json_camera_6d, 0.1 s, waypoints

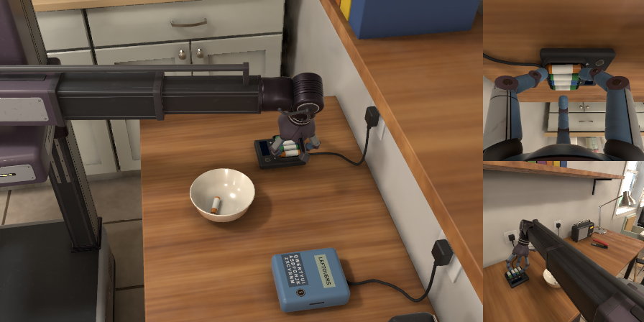R 124 -45 1381, -6 39 92, -93 -36 9, 56, tips 0 -36 146, 31 18 146, -31 18 146. Camera 976, 0 -72 -69
{"arm": {"position": [0.124, -0.045, 1.381], "rotation": [-0.371, 0.845, -0.386, -0.927, -0.365, 0.091], "gripper": 0.056, "thumb": [0.000, -0.036, 0.146], "index": [0.031, 0.018, 0.146], "middle": [-0.031, 0.018, 0.146]}}

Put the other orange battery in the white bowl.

{"arm": {"position": [0.124, -0.045, 1.381], "rotation": [-0.371, 0.844, -0.387, -0.927, -0.365, 0.092], "gripper": 0.056, "thumb": [0.000, -0.036, 0.146], "index": [0.031, 0.018, 0.146], "middle": [-0.032, 0.018, 0.146]}}
